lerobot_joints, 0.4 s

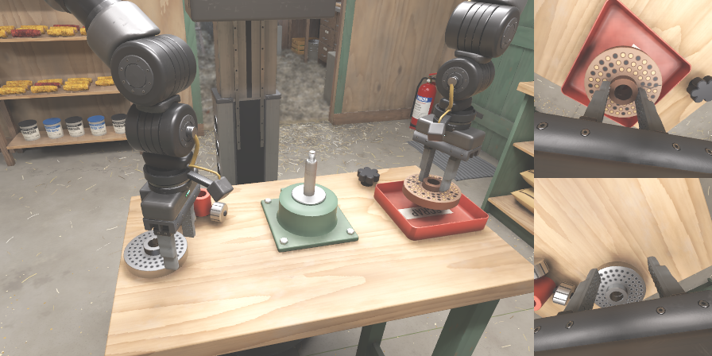R joints 87 25 -126 81 -53 3 83, 559 -264 57, 0 0 -100, 90 -43 0, 68. L joints 90 27 -124 93 -56 -2 85, 524 246 83, 0 0 -100, -94 -34 0, 37. Torso joints 853. Base. Camera 1030 -253 462, -82 24 -52, 27 96 1
{"right_j1.pos": 87.1, "right_j2.pos": 24.9, "right_j3.pos": -126.1, "right_j4.pos": 80.5, "right_j5.pos": -52.6, "right_j6.pos": 3.0, "right_j7.pos": 82.7, "right_grip.pos": 62, "left_j1.pos": 89.7, "left_j2.pos": 27.3, "left_j3.pos": -123.5, "left_j4.pos": 92.8, "left_j5.pos": -56.2, "left_j6.pos": -2.1, "left_j7.pos": 84.7, "left_grip.pos": 33, "t1.pos": 852.9, "forward.pos": 0.0, "left.pos": 0.0, "turn_left.pos": 0.0}

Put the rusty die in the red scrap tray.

{"right_j1.pos": 85.4, "right_j2.pos": 30.1, "right_j3.pos": -123.4, "right_j4.pos": 85.6, "right_j5.pos": -54.0, "right_j6.pos": -1.5, "right_j7.pos": 87.5, "right_grip.pos": 62, "left_j1.pos": 87.3, "left_j2.pos": 26.1, "left_j3.pos": -123.9, "left_j4.pos": 90.6, "left_j5.pos": -55.2, "left_j6.pos": -3.3, "left_j7.pos": 84.0, "left_grip.pos": 0, "t1.pos": 855.5, "forward.pos": -0.1, "left.pos": 0.0, "turn_left.pos": 0.0}
